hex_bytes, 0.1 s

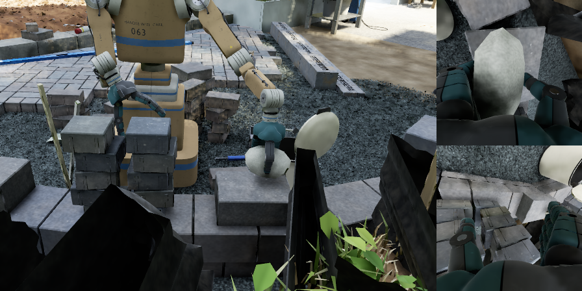R -282 660 1396, 52 84 -16, 84 -47 28, 156, tips 0 -96 181, 43 93 184, 14 93 184, -14 93 184, -43 93 184. L 231 775 1294, 0 97 -24, 0 -24 -97, 54, tips 0 37 180, 43 -43 183, 14 -43 183, -14 -43 183, -43 -43 183. Camera 1218, 2 47 88, 100 -5 0

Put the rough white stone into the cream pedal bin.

8008008008008008000008008008008008008008008008008008008008008008007F57867A585B7FC827C00800800800800800800800800800800800800800800800
